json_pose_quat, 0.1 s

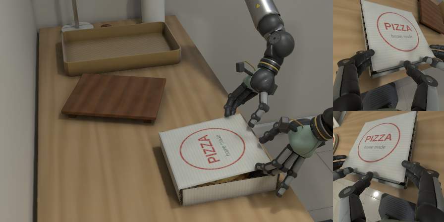R 416 -80 91, 58 41 -70, 27 -91 -31, 70, tips 0 -45 145, 23 38 147, 0 43 147, -23 102 129. L 416 83 92, 58 -42 -70, -28 -91 31, 71, tips 0 45 145, 23 -40 147, 0 -44 147, -23 -103 129. Base. Camera 840 849 791, -18 -81 -56, -97 22 -1
{"right": {"position": [0.416, -0.080, 0.091], "rotation": [0.196, -0.919, -0.078, -0.333], "gripper": 0.070, "thumb": [0.000, -0.045, 0.145], "index": [0.023, 0.038, 0.147], "middle": [0.000, 0.043, 0.147], "ring": [-0.023, 0.102, 0.129]}, "left": {"position": [0.416, 0.083, 0.092], "rotation": [0.199, 0.919, -0.078, 0.332], "gripper": 0.071, "thumb": [0.000, 0.045, 0.145], "index": [0.023, -0.040, 0.147], "middle": [0.000, -0.044, 0.147], "ring": [-0.023, -0.103, 0.129]}, "base": [0.000, 0.000, 0.000]}

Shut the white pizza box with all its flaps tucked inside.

{"right": {"position": [0.420, -0.081, 0.088], "rotation": [0.155, -0.934, -0.036, -0.319], "gripper": 0.067, "index": [0.023, 0.045, 0.147], "middle": [0.000, 0.040, 0.146], "ring": [-0.023, 0.103, 0.129]}, "left": {"position": [0.421, 0.084, 0.089], "rotation": [0.157, 0.934, -0.036, 0.320], "gripper": 0.068, "thumb": [0.000, 0.044, 0.145], "index": [0.023, -0.043, 0.147], "middle": [0.000, -0.040, 0.146], "ring": [-0.023, -0.102, 0.129]}}
